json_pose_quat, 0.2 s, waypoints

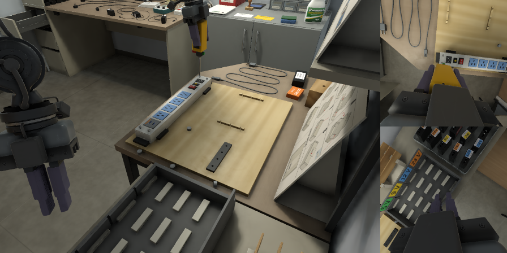R 310 -528 198, 30 -30 -91, -70 -71 0, 14. L 172 188 197, 22 -1 -97, -6 -100 0, 46. Base. Camera 616 -615 531, -41 66 -63, 86 51 -3
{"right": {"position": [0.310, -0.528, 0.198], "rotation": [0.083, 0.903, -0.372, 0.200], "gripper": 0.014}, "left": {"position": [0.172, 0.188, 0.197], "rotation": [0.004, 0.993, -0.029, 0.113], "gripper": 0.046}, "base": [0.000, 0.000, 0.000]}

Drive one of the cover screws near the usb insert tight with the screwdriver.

{"right": {"position": [0.311, -0.528, 0.198]}, "left": {"position": [0.172, 0.188, 0.204], "rotation": [0.003, 0.993, -0.023, 0.116], "gripper": 0.036}}
